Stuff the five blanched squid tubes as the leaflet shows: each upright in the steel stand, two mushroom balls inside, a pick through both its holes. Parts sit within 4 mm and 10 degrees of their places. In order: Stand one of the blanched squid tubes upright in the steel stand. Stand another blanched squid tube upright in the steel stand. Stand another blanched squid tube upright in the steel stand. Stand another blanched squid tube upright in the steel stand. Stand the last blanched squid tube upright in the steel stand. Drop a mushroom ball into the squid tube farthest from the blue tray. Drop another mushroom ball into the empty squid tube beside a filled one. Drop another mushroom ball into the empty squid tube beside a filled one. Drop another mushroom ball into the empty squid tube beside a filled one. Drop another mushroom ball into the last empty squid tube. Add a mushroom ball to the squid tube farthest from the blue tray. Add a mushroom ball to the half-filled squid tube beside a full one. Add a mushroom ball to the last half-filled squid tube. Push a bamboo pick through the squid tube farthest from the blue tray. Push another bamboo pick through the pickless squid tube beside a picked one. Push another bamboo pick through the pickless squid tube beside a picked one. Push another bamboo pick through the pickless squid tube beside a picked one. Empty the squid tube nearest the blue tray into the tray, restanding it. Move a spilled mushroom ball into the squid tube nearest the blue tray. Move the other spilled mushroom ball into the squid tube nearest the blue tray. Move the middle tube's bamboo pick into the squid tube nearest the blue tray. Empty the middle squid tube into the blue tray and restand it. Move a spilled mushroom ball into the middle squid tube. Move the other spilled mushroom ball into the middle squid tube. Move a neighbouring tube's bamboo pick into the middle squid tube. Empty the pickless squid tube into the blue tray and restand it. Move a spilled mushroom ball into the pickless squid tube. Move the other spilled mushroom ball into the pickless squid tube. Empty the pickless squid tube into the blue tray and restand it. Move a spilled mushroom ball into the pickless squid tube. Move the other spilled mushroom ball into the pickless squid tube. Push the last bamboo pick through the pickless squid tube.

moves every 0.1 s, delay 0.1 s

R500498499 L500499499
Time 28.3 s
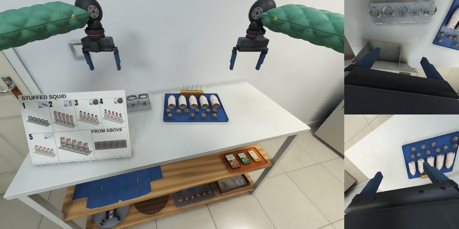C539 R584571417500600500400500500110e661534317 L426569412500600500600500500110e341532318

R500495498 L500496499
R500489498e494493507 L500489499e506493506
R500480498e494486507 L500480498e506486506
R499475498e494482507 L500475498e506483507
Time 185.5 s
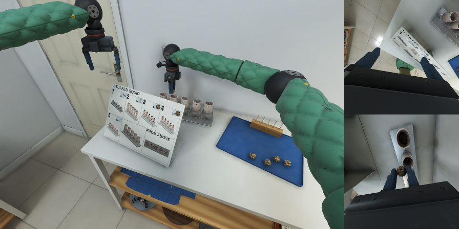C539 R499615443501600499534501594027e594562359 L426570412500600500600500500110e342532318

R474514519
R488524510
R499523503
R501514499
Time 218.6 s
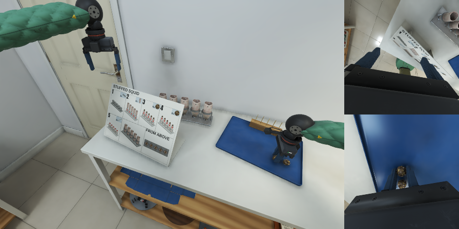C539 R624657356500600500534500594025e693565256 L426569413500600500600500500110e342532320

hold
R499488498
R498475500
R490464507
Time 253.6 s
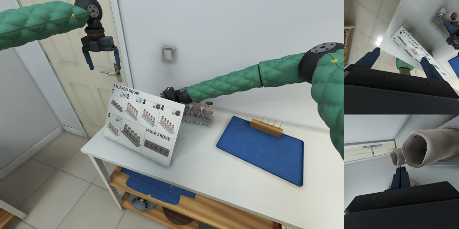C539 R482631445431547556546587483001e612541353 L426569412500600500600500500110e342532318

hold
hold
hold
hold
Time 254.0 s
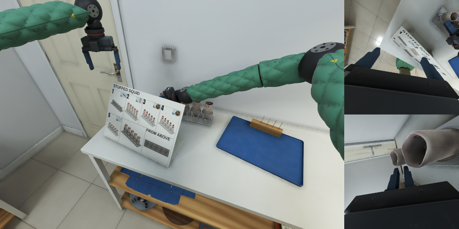C539 R482631445431547556546587483013e612540353 L426569412500600500600500500110e342532318

R510492492
R521485484
R534478476
R541477472
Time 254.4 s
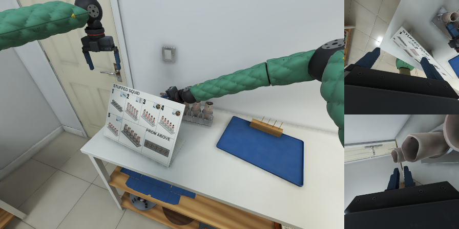C539 R488627441432547556546587483013e616538350 L426569412500600500600500500110e342532318

R548478471
R549483473500501501500
R548488478499505506500
R546492482497509510500
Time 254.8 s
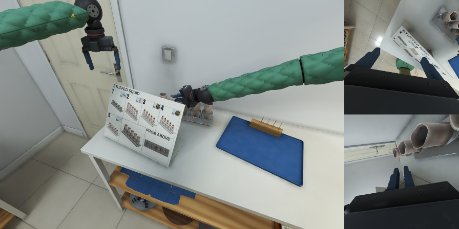C539 R504620431432546557545588483013e634531340 L426569412500600500600500500110e342532318

R542496487496512513500e542538473
R535496490496513514500
R532499492496513515500
R530499492497513514500
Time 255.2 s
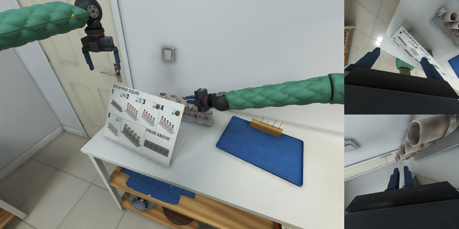C539 R523618425435537566523593471013e653543326 L426569412500600500600500500110e341532318

R531500493497514514500
R531500493496514515500
R532501493496513515500
R532501492497513515500e516534476
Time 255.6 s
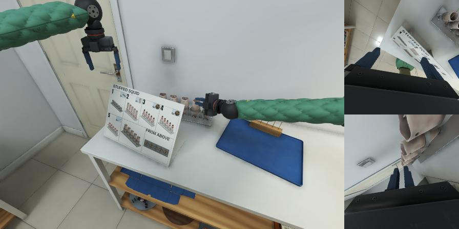C539 R536619422442528577497593463013e665560315 L426569412500600500600500500110e341532318

R532500492497514514500e513529478
R531500492497514514500e511524480
R532501492496514515500e510523480
R530500492496513515503
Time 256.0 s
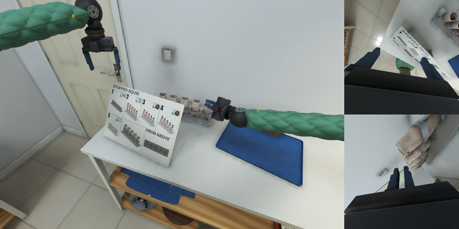C539 R549620420454522586470587462013e673571303 L426569412500600500600500500110e341532319

R532501492496513514500
R531501492497513514500
R531501492497514514500
R532502492496514514500e505508487
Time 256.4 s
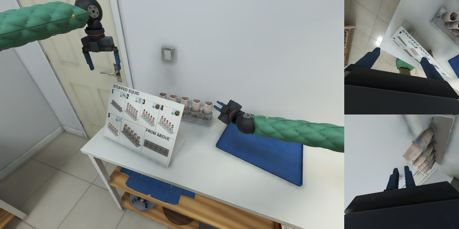C539 R561620417465519592448578464016e678577293 L426569412500600500600500500110e341532319

R531502491496513514500e505504488
R531501491497513514500e505503488
R532502491496514514500
R531501492496514514500
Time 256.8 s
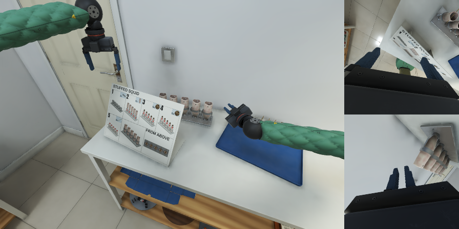C539 R576622413482519597425561474016e682579285 L426569412500600500600500500110e341532319

R531502491496514514500
R531502491496513514500
R532502490496513514500
R532502490496514514500
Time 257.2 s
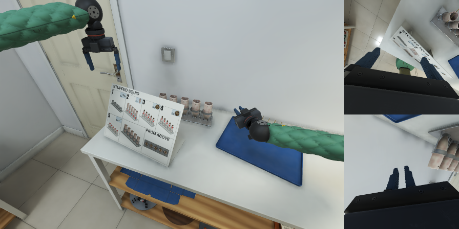C539 R588623411495522597412544485016e685579278 L426570413500600500600500500110e341532319

R531502490496514513500e503498493
R531503491496513513500e504494493
R530503491497513514500
R531503490496514514500
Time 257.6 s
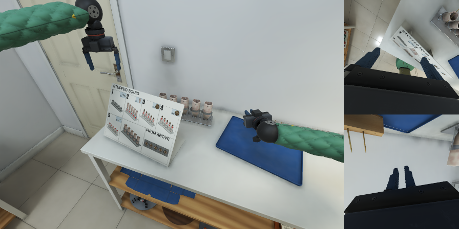C539 R602625407509528596403525502016e688577272 L426569413500600500600500500110e341532319

R534503488496514514500
R537503488496513513500
R539509491497510510500
R536513495498506506500
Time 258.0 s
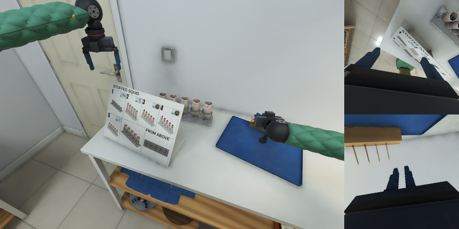C539 R618627402522537590402504522016e690574264 L426569413500600500600500500110e341532319

R524513501499503503500
R509510504
R501506503
R499501500
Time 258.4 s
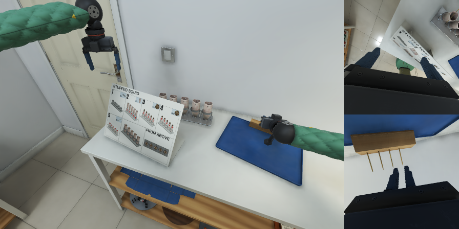C539 R627633403523539589403500526016e691573261 L426569413500600500600500500110e341532320

hold
hold
hold
hold
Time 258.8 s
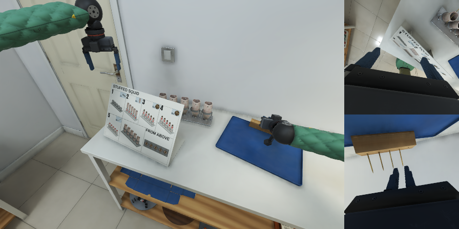C539 R627633403524539589403500526016e691574261 L426569413500600500600500500110e341532319

R497498500
hold
hold
hold
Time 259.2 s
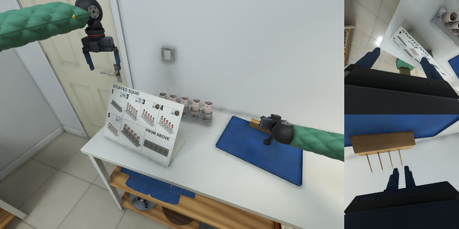C539 R627633403523539589403500526016e691574261 L426569413500600500600500500110e341532319

R500503508
R501509517500500499500e493509521
R502510521
R503507518
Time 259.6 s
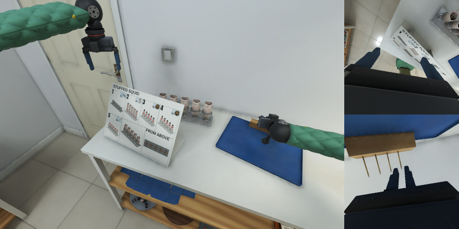C539 R627636408524539589403501525016e690575264 L426569413500600500600500500110e341532320

R503504510
R501500503
hold
R499498499500500500483
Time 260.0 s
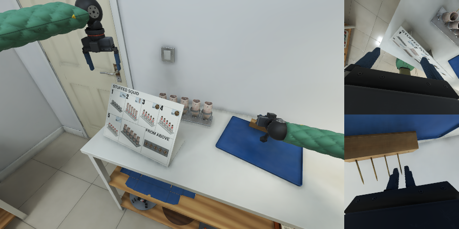C539 R628638412524539589403501526016e689577267 L426569413500600500600500500110e341532319

hold
hold
hold
hold
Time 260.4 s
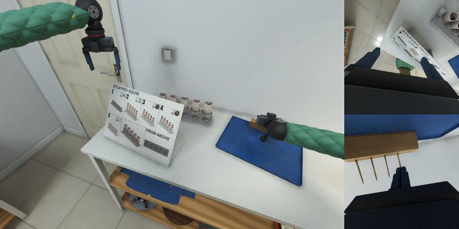C539 R628638413524539589403501526002e689577268 L426569413500600500600500500110e341532319

hold
R499485499
R498472499
R498462499
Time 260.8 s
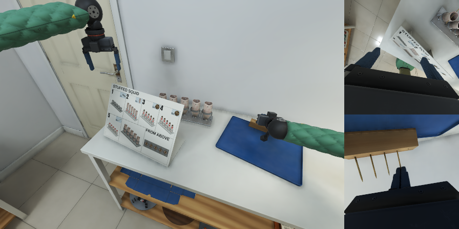C539 R628635412524539589403501526001e689577267 L426569413500600500600500500110e341532319

R495459499501500499500
R481463500501498497500e497495512
R466472502502495494500e493500522
R460481503502492490500
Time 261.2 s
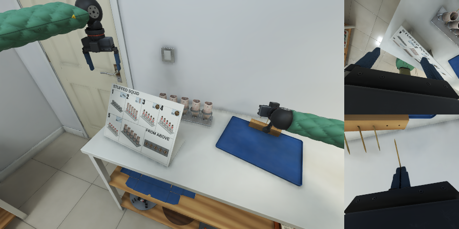C539 R623620413523538590403503524001e690573267 L426569413500600500600500500110e341532319

R461488503503489487500
R466489502504488486500
R466490501504487486500
R468491501503487486500
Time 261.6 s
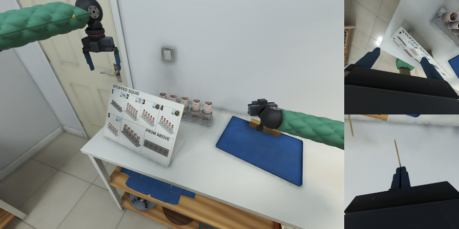C539 R608615414515530594403521509001e687574273 L426569413500600500600500500110e341532319

R467492501503487485500
R466492502504487485500e492503519
R467493502504488486500e492502519
R467493501503488486500e492503518
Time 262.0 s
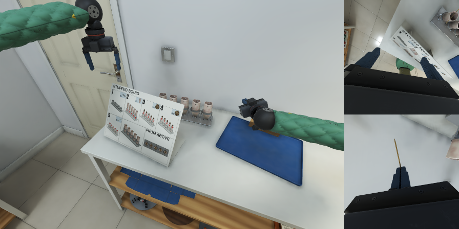C539 R596613415504525597408539494001e685575278 L426569413500600500600500500110e341532319

R466494500503487486500e492504517
R466494501504487486500e492503518
R468495501504487486500e491500519
R467495501503487485500
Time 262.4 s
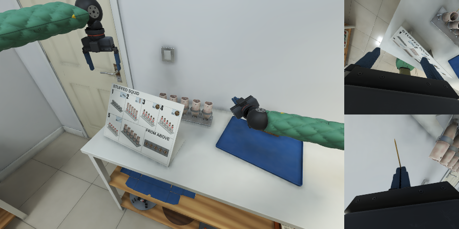C539 R580610416490520597422559480001e683575283 L426569413500600500600500500110e341532319

R466496500503487485500
R467497500503488486500
R467497500503488486500
R466497500504487485500e489493523
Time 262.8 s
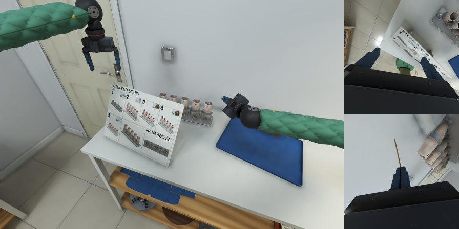C539 R568610417478519596439574471001e680575290 L426569413500600500600500500110e341532319

R467498500504487486500
R467499500503487486500
R467499500503488486500
R468500500503488486500
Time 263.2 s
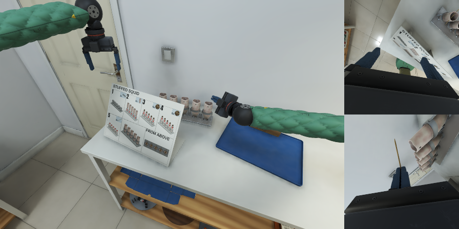C539 R553609417463521591465587466001e676571298 L426569412500600500600500500110e341532319

R467500500503487485500
R468501499503487485500e482482528
R467501499503487485500e481479529
R468502499503488486500e478479530
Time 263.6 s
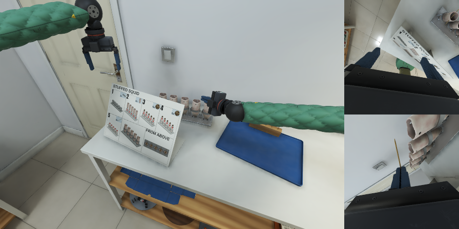C539 R539610417452526584491594466001e671566307 L426569412500600500600500500110e342532319

R468503499503488486500e476476531
R468503500503487485500e475473531 Le505503506
R468503499503487485500e472471531
R469503499503488485500e471468530
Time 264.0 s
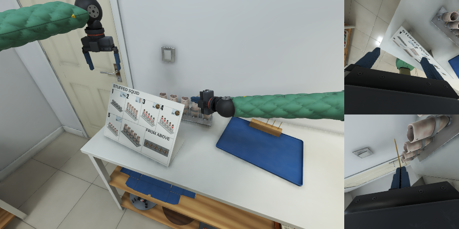C539 R526612418443533576517594471001e664555317 L426569412500600500600500500110e342532319

R468505499503488485500e464466533
R463506500503488486500e458466535
R457508501503489488500
R457520503501493492500
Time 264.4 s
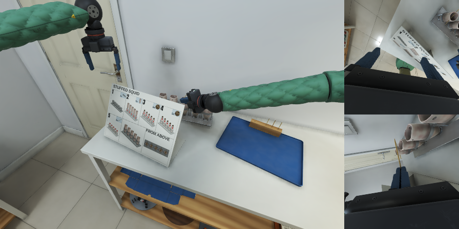C539 R513615418439540568537590480001e651542329 L426569412500600500600500500110e342532318

R461527505500497496500
R470530506
R480526505
R489517503
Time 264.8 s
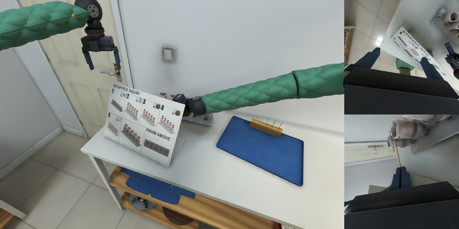C539 R496626421438545564546587483001e636543341 L426569412500600500600500500110e342532318

R493506501
R496501500
R497500500
R499500500
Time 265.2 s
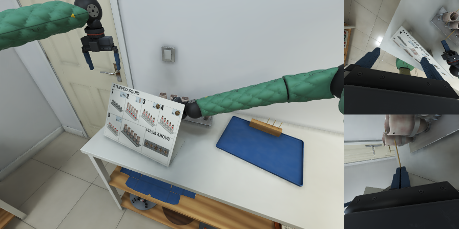C539 R492630422438545564546587483001e632548343 L426569412500600500600500500110e342532318

hold
hold
hold
hold
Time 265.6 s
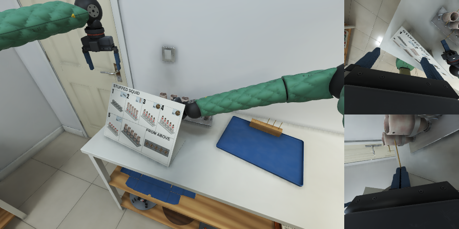C539 R492630422438545564546587483001e632549344 L426569412500600500600500500110e342532318

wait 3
R502499499
R503499499
hold
hold
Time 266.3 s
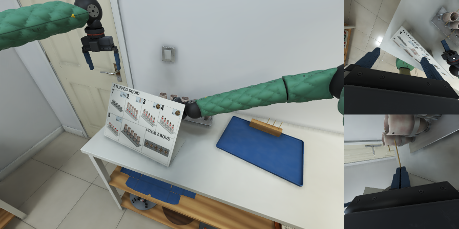C539 R493630422438545564546587483001e632549344 L426569412500600500600500500110e342532318

hold
R503499500500499500500
R504498501500498500500
R505498503500498500500
